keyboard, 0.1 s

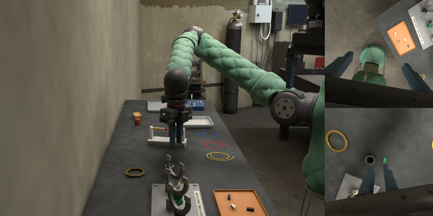R 47 427 1186, 0 100 0, 75 0 66, 20. L 348 161 810, 0 100 0, -72 0 70, 110. Camera 543, 0 25 97, 100 0 0

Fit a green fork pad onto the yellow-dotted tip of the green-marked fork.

R> d4 f9 s1 e4
